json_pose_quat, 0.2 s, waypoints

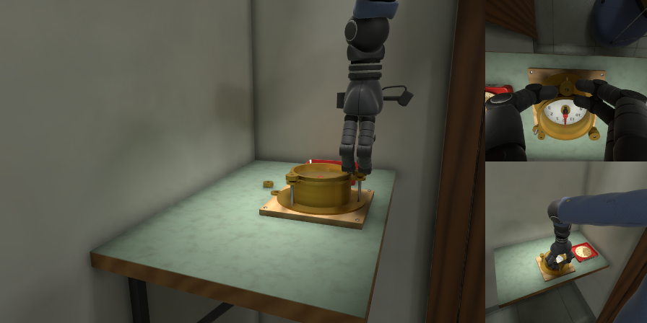R 629 -73 86, 0 0 -100, -70 72 0, 26, tips 0 -25 158, 15 23 160, -15 24 161. Base. Camera 41 374 279, 92 -31 -23, -33 -94 -3
{"arm": {"position": [0.629, -0.073, 0.086], "rotation": [0.000, -0.377, 0.926, -0.001], "gripper": 0.026, "thumb": [0.000, -0.025, 0.158], "index": [0.015, 0.023, 0.160], "middle": [-0.015, 0.024, 0.161]}, "base": [0.000, 0.000, 0.000]}

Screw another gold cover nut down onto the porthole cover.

{"arm": {"rotation": [0.000, -0.572, 0.820, 0.000], "middle": [-0.015, 0.023, 0.161]}}
